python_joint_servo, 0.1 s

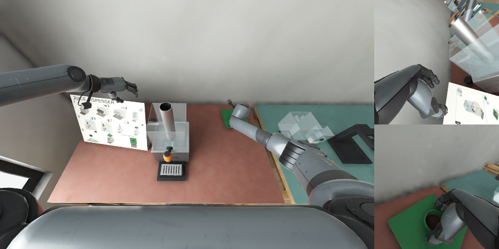R joints 38 36 -61 53 13 -48 122, 699 -340 41, 29 16 -94, 48 -88 0, 68, tips 16 5 124, 27 90 125, 6 89 125, -13 40 66. L joints 68 96 -79 114 125 -24 -55, 581 282 320, 33 -7 -94, -45 87 -22, 55, tips 17 -11 124, 27 -82 125, 6 -83 125, -13 -40 66. Torso joints 743. Base. Head 0 55. Camera 123 1 747, 57 0 -82, 0 -100 0
right.servo_j([0.659, 0.620, -1.065, 0.923, 0.224, -0.843, 2.131])
right.gripper.move(0.068)
right.move_thumb(0.016, 0.005, 0.124)
right.move_index(0.027, 0.090, 0.125)
right.move_middle(0.006, 0.089, 0.125)
right.move_ring(-0.013, 0.040, 0.066)
left.servo_j([1.190, 1.670, -1.384, 1.992, 2.178, -0.424, -0.954])
left.gripper.move(0.055)
left.move_thumb(0.017, -0.011, 0.124)
left.move_index(0.027, -0.082, 0.125)
left.move_middle(0.006, -0.083, 0.125)
left.move_ring(-0.013, -0.040, 0.066)
torso.move(0.743)
base.move(0.000, 0.000, 0.000)
head.move(0.002, 0.958)

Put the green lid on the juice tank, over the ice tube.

right.servo_j([0.664, 0.585, -1.074, 0.856, 0.211, -0.806, 2.142])
right.gripper.move(0.066)
right.move_thumb(0.016, 0.006, 0.124)
right.move_index(0.028, 0.090, 0.125)
right.move_middle(0.006, 0.088, 0.124)
right.move_ring(-0.013, 0.041, 0.066)
left.servo_j([1.190, 1.668, -1.384, 1.990, 2.177, -0.425, -0.953])
left.move_index(0.026, -0.083, 0.125)
